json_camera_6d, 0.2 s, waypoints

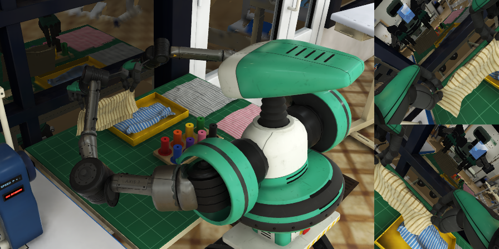R -204 -131 1538, -13 75 64, -84 -43 33, 0, tips 15 41 123, 23 54 125, 6 54 124, -10 43 56, -22 42 51. L -335 -58 1421, -14 75 64, 55 60 -58, 0, tips 17 -40 123, 24 -54 125, 6 -54 124, -10 -43 56, -22 -42 51. Base. Camera 1764, 4 -82 -57
{"right": {"position": [-0.204, -0.131, 1.538], "rotation": [-0.527, 0.495, -0.691, -0.839, -0.431, 0.332], "gripper": 0.000, "thumb": [0.015, 0.041, 0.123], "index": [0.023, 0.054, 0.125], "middle": [0.006, 0.054, 0.124], "ring": [-0.010, 0.043, 0.056], "little": [-0.022, 0.042, 0.051]}, "left": {"position": [-0.335, -0.058, 1.421], "rotation": [0.823, -0.272, 0.498, 0.550, 0.597, -0.584], "gripper": 0.000, "thumb": [0.017, -0.040, 0.123], "index": [0.024, -0.054, 0.125], "middle": [0.006, -0.054, 0.124], "ring": [-0.010, -0.043, 0.056], "little": [-0.022, -0.042, 0.051]}, "base": [0.000, 0.000, 0.000]}

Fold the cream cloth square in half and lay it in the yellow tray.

{"right": {"position": [-0.184, -0.140, 1.557], "rotation": [-0.527, 0.492, -0.693, -0.841, -0.422, 0.339], "gripper": 0.000, "thumb": [0.017, 0.059, 0.116], "index": [0.021, 0.045, 0.122], "middle": [0.006, 0.046, 0.121], "ring": [-0.011, 0.042, 0.056], "little": [-0.022, 0.042, 0.051]}, "left": {"position": [-0.315, -0.067, 1.439], "rotation": [0.820, -0.273, 0.503, 0.558, 0.580, -0.593], "gripper": 0.000, "thumb": [0.017, -0.056, 0.116], "index": [0.022, -0.044, 0.121], "middle": [0.005, -0.046, 0.120], "ring": [-0.010, -0.044, 0.056], "little": [-0.021, -0.041, 0.051]}, "base": [0.000, 0.000, 0.001]}
